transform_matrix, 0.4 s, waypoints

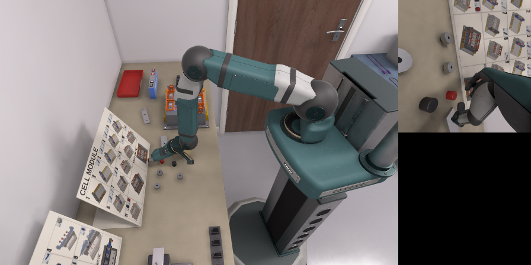R 514 -281 25, 6 -56 -83, 99 11 0, 20, tips 16 22 106, 17 71 108, 6 43 74. Base. Camera 495 425 936, -16 -65 -74, -97 25 -1
matrix: -0.096 0.993 0.063 0.514 0.822 0.115 -0.558 -0.281 -0.562 -0.002 -0.827 0.025; gripper: 0.020; thumb: 0.016 0.022 0.106; index: 0.017 0.071 0.108; middle: 0.006 0.043 0.074
base: 0.000 0.000 0.000

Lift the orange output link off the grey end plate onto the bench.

matrix: 0.045 0.998 0.031 0.504 0.866 -0.024 -0.500 -0.310 -0.498 0.050 -0.866 0.071; gripper: 0.010; thumb: 0.017 0.030 0.106; index: 0.018 0.064 0.107
base: 0.000 0.000 -0.001
